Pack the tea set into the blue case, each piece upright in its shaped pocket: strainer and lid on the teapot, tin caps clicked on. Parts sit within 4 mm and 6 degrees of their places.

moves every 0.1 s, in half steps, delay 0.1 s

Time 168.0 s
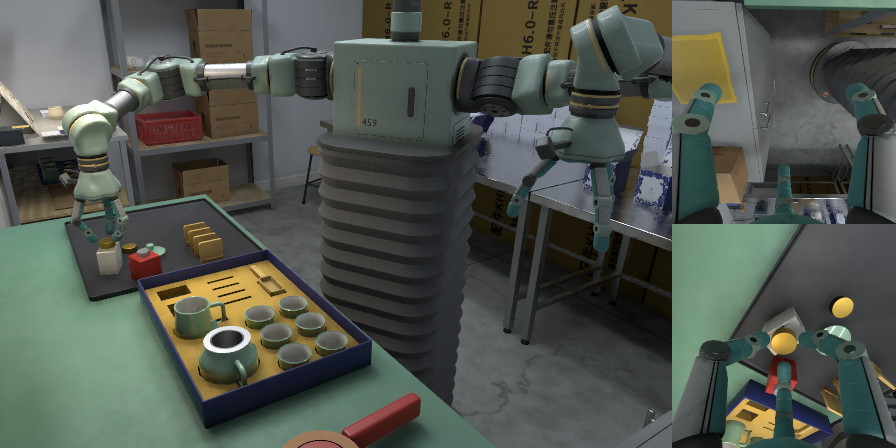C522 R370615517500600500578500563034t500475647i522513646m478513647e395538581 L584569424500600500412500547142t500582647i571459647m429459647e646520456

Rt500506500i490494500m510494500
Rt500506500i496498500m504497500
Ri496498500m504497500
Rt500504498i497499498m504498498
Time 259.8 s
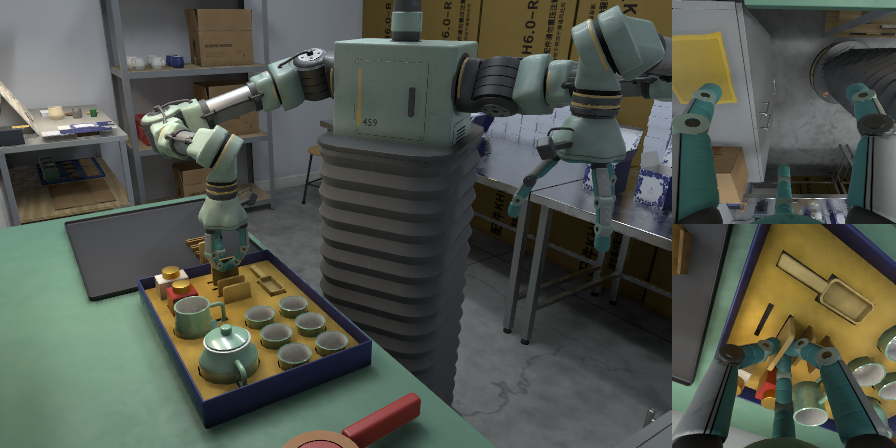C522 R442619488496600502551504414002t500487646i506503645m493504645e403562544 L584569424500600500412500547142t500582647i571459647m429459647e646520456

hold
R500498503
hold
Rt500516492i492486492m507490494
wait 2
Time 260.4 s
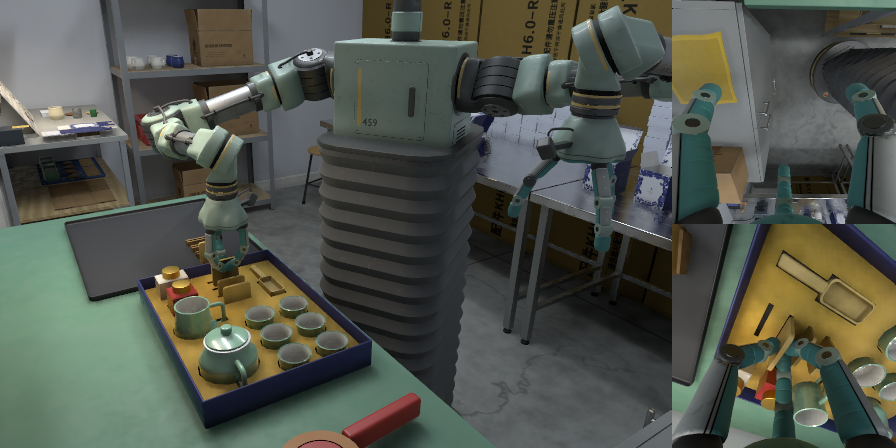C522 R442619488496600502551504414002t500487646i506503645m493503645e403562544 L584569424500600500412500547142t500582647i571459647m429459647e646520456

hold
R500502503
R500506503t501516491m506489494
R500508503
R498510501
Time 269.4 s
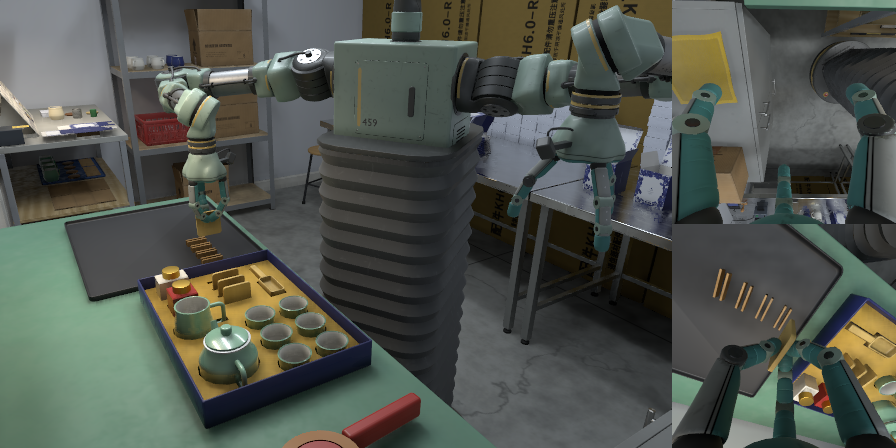C522 R426608526500600500551500414002t500489647i506505645m494505645e398546591 L584569424500600500412500547142t500582647i571459647m429459647e646520456

R501498502
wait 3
R501498502
hold
hold
R511496478501500502500
R520494455504500502500
R531492422
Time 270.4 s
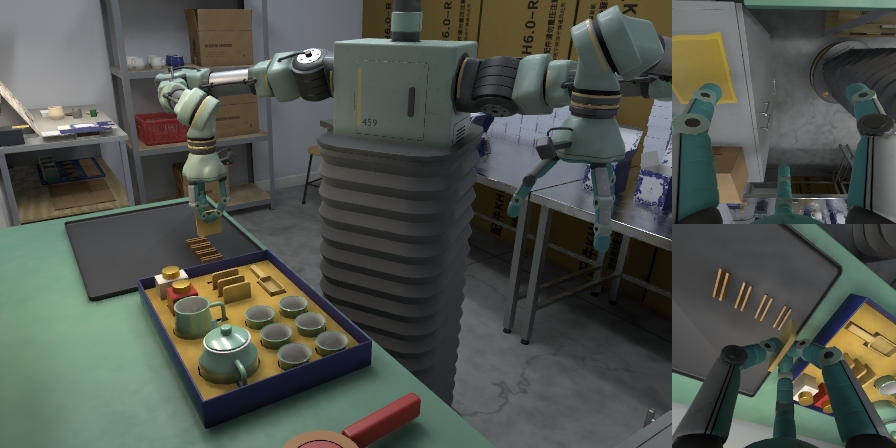C522 R426608525500600500551500414002t500489647i506505645m494505645e397546590 L584569424500600500412500547142t500582647i571459647m429459647e646520456

R539492400505500503500
R546494386
R546502384504498505500
R542522400504500505500
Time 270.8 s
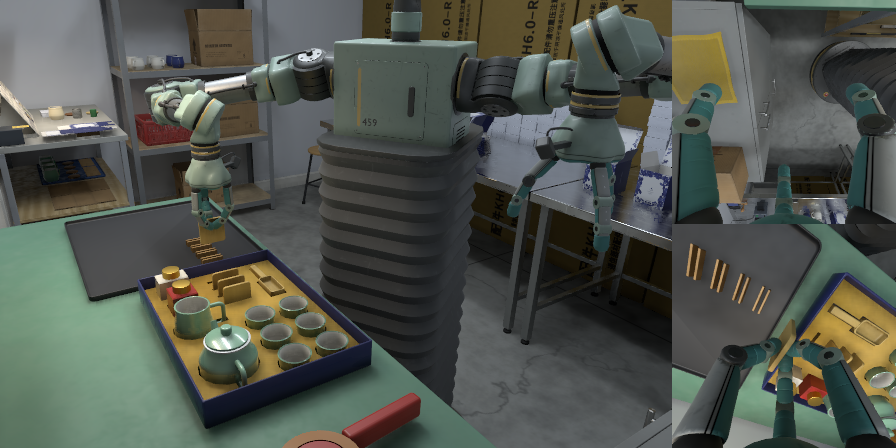C522 R432607511499600503551503414002t500489647i506505645m494505645e397552569 L584569424500600500412500547142t500582647i571459647m429459647e646520456

R534544419
R523552452
R511550478
R503538495e506518492
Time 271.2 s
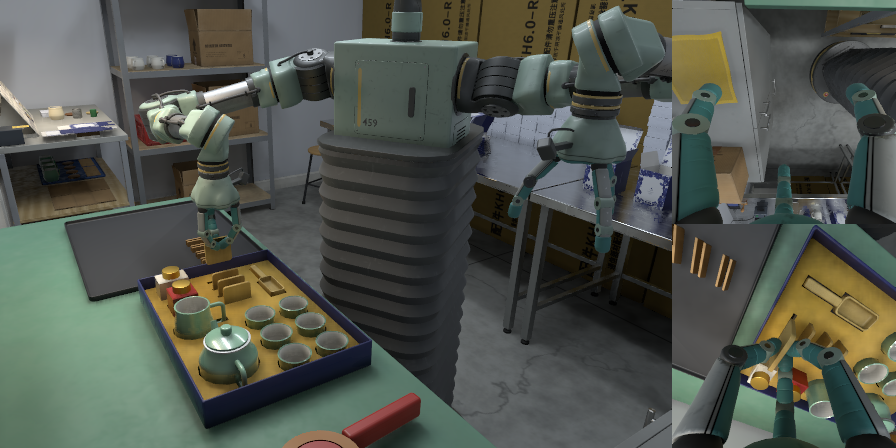C522 R438613496497600505551506414002t500489647i506505645m494505645e400558551 L584569424500600500412500547142t500582647i571459647m429459647e646520456

R498528501
R500518503
R500512503
hold
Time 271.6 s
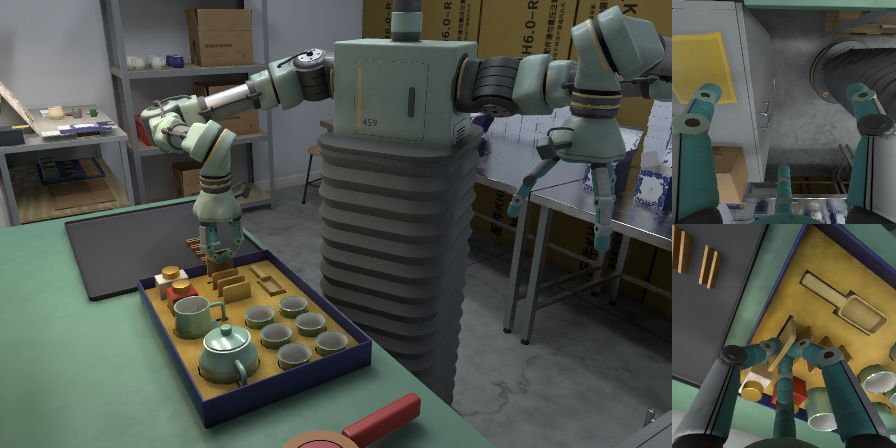C522 R438618495497600504551506414002t500489647i506505645m494505645e401560551 L584569424500600500412500547142t500582647i571459647m429459647e646520456

hold
R500500503
hold
hold
hold
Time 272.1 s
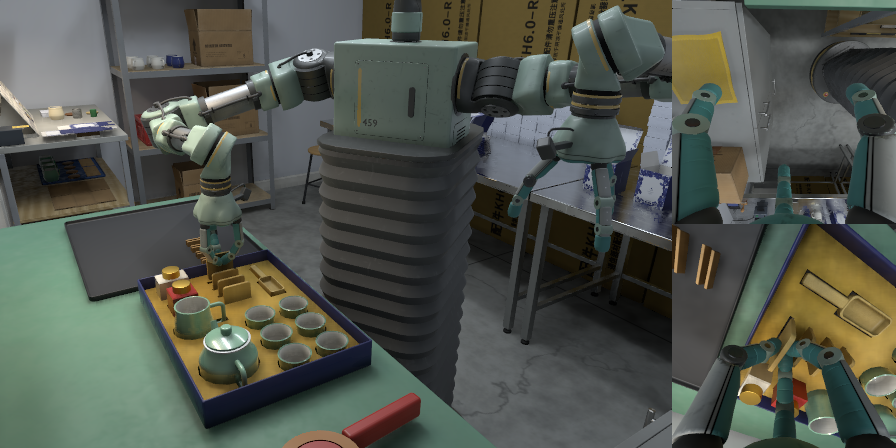C522 R438619495496600504551505414002t500489647i506505645m494505645e401561551 L584569424500600500412500547142t500582647i571459647m429459647e646520456

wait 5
R498502501500498500500
R498504501
R500508503
R500510503
R500510503
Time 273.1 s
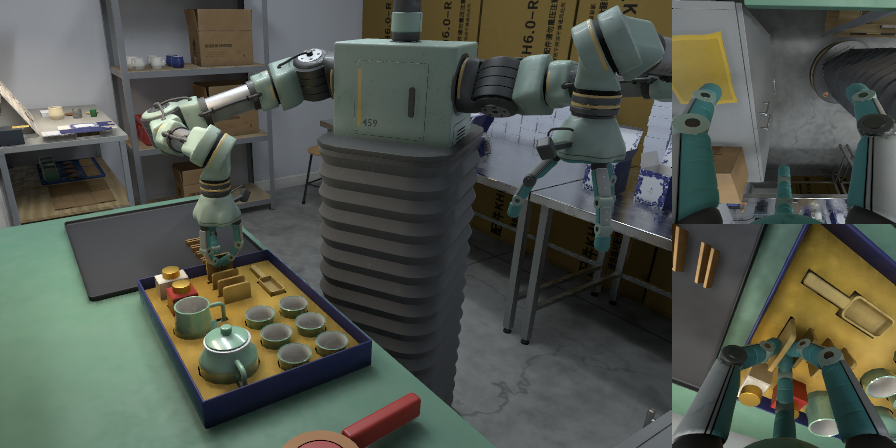C522 R438620495496600504552506415002t500489647i506505645m494505645e401561551 L584569424500600500412500547142t500582647i571459647m429459647e646520456

R500510503
hold
hold
hold
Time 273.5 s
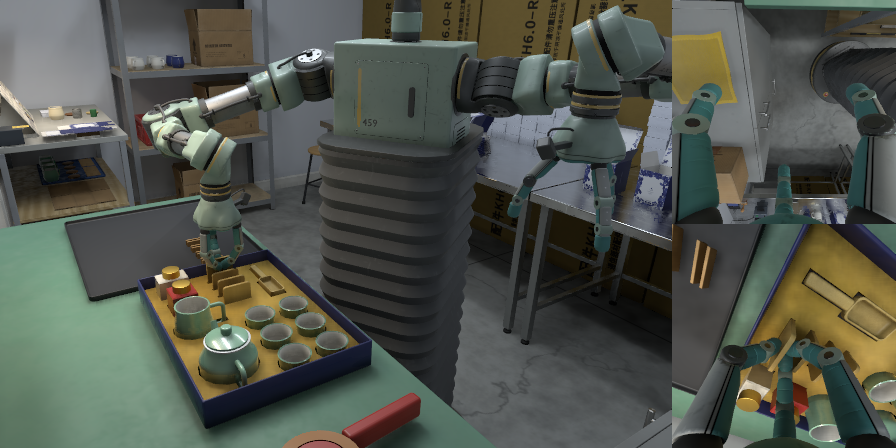C522 R438622495496600504552506415002t500489647i506505645m494505645e401562551 L584569424500600500412500547142t500582647i571459647m429459647e646520456

hold
R500506503
R500514503
R500520503
R500520503
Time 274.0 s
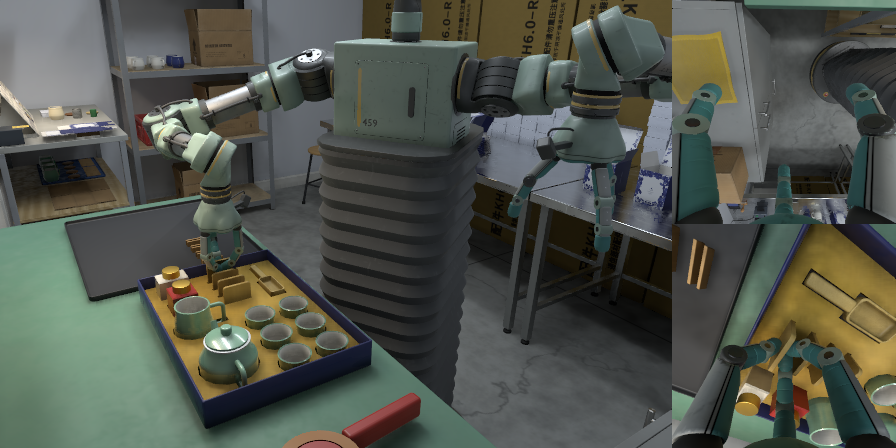C522 R438624495497600505552506415002t500489647i506505645m494505645e401563551 L584569424500600500412500547142t500582647i571459647m429459647e646520456

hold
R500506503
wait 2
Rt500508496i493495495m507495495
Rt500500501i499500500m501500500
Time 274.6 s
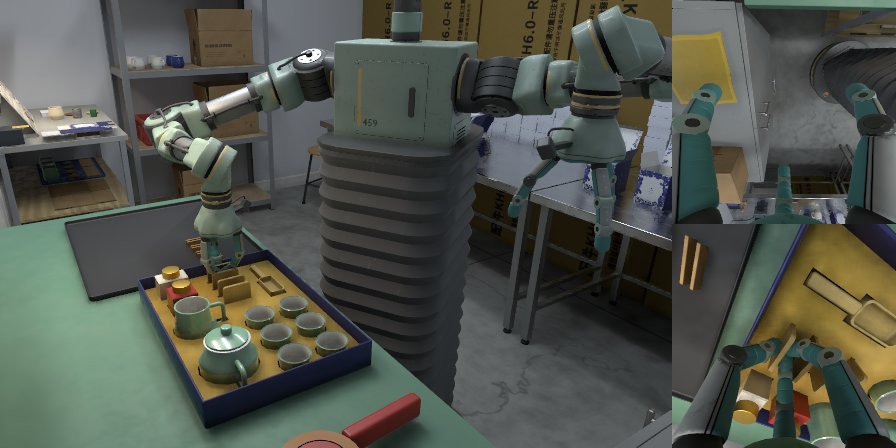C522 R438626495496600504552506415002t500489647i506505645m494505645e402565552 L584569424500600500412500547142t500582647i571459647m429459647e646520456

Rt500498500i501501500m499501500
Rt500497500i502501500m498501500
Rt500497499i503501500m497501500
Rt500494499i507503500m493503500
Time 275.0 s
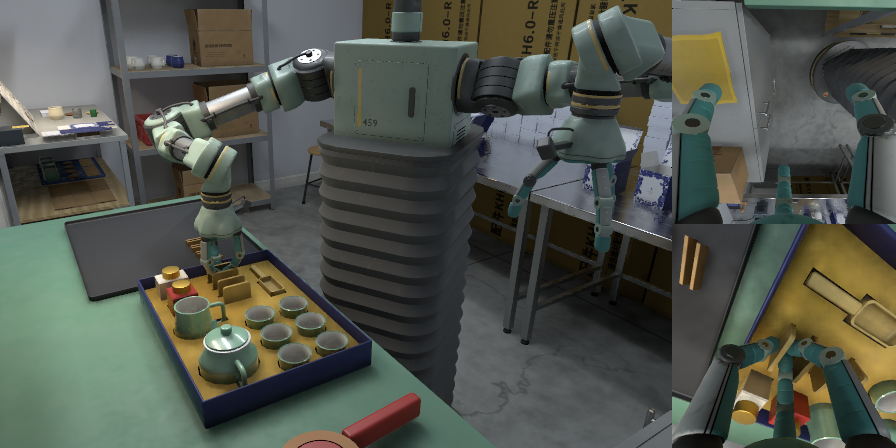C522 R438626495496600504552506415007t500485647i507507645m492507646e402565552 L584569424500600500412500547142t500582647i571459647m429459647e646520456

Ri507503501m493503501
Rt500497500i506502501m494502501
Ri504501501m496501501
hold
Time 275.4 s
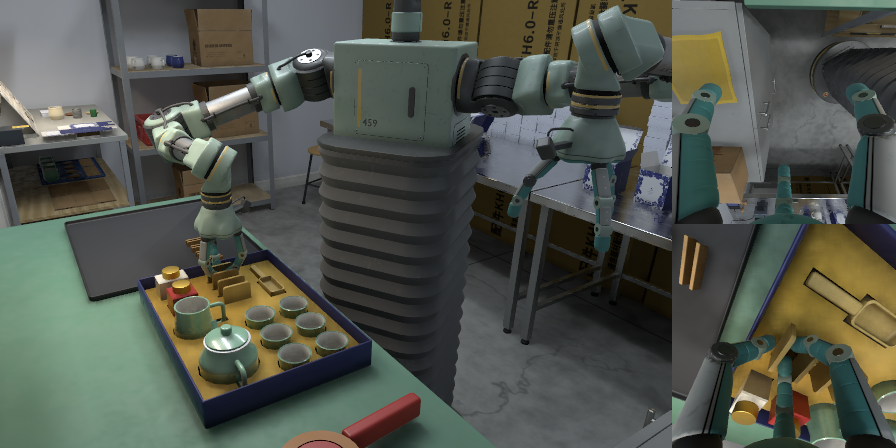C522 R438626495496600504552506415019t500480647i514509646m486509646e402565552 L584569424500600500412500547142t500582647i571459647m429459647e646520456

R500484503499500498500
R500462503
R500434503496500498500
R500416503495500497500
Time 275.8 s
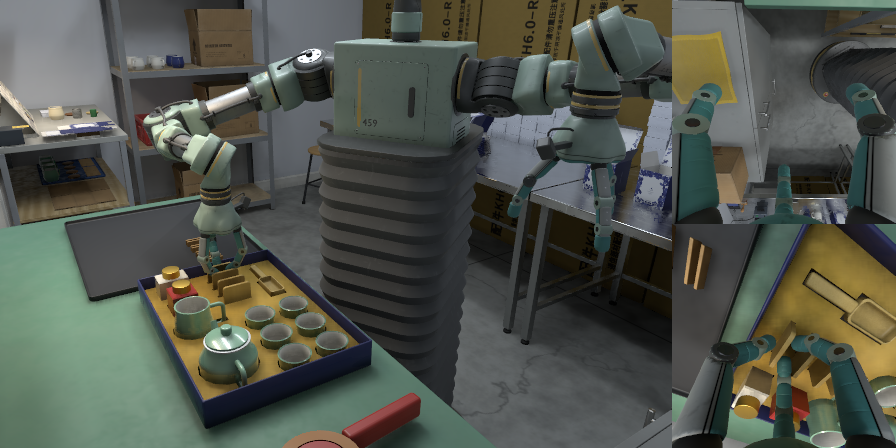C522 R438624495497600504552505415021t500481647i516509646m484509647e402564552 L584569424500600500412500547142t500582647i571459647m429459647e646520456

R501404504495500497500
R502398506495500497500
R506396513
R511396519497500497500
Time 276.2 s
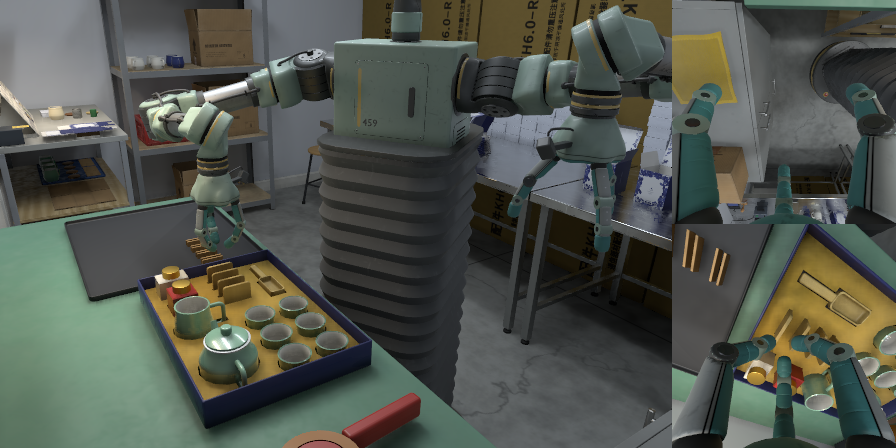C522 R438608495499600501552501415021t500481647i516509646m484509647e399557553 L584569424500600500412500547142t500582647i571459647m429459647e646520456

R515406527
R515424527
R514448523
hold
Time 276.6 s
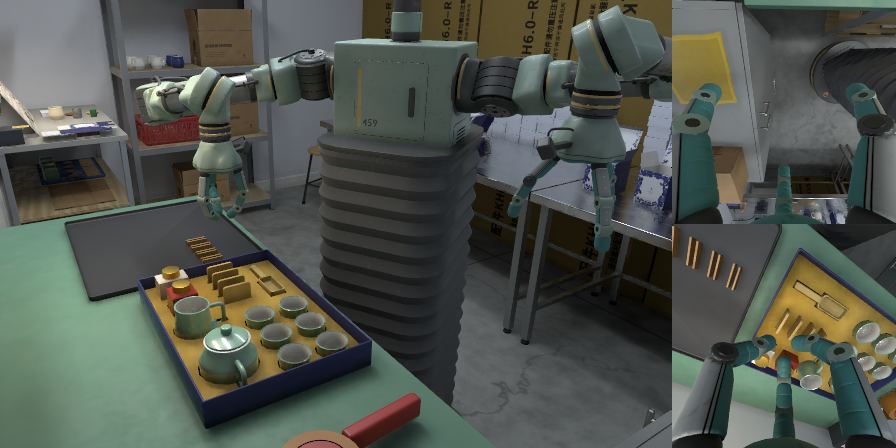C522 R440594499500600500552500415021t500481647i516509646m484509647e398549553 L584569424500600500412500547142t500582647i571459647m429459647e646520456

hold
hold
hold
hold
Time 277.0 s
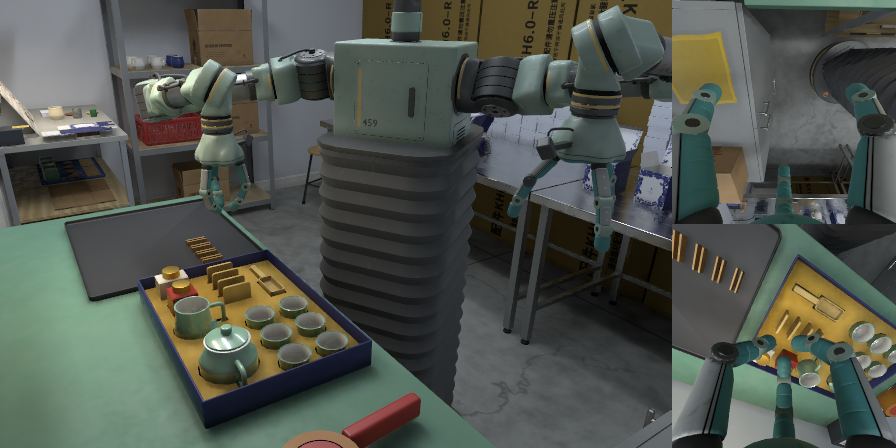C522 R441591500500600500552500415021t500481647i516509646m484509647e397547553 L584569424500600500412500547142t500582647i571459647m429459647e646520456

hold
hold
hold
hold
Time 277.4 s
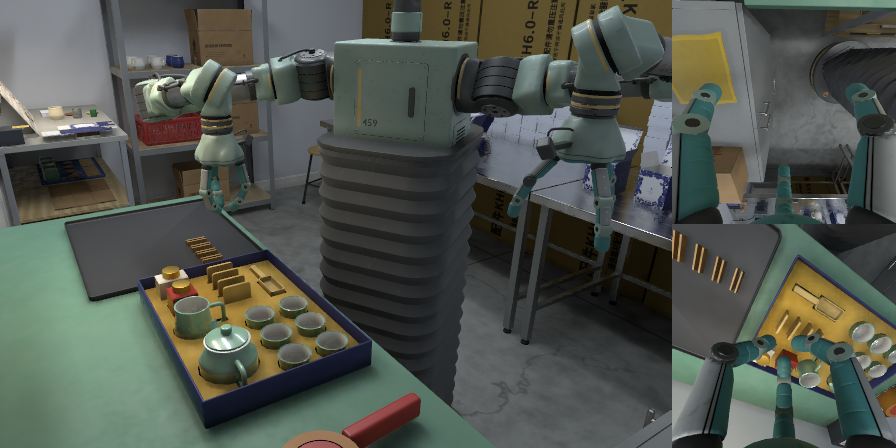C522 R441591500500600500552500415021t500481647i516509646m484509647e397547553 L584569424500600500412500547142t500582647i571459647m429459647e646520456

hold
hold
hold
hold
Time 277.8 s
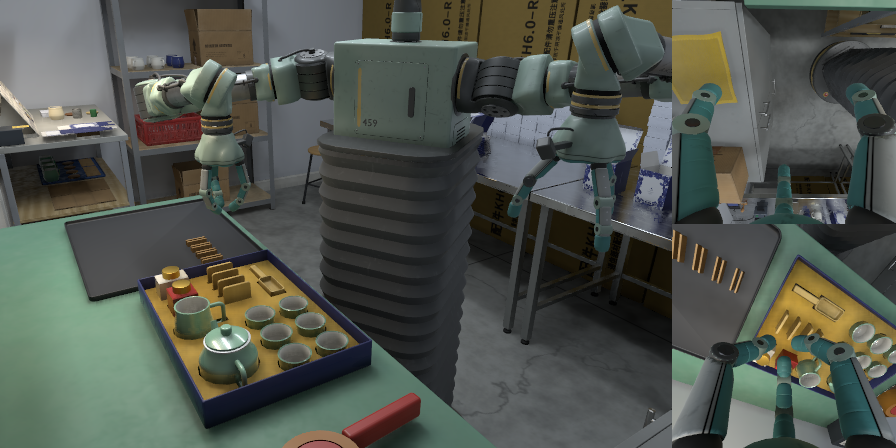C522 R441591500500600500552500415021t500481647i516509646m484509647e397547553 L584569424500600500412500547142t500582647i571459647m429459647e646520456

done
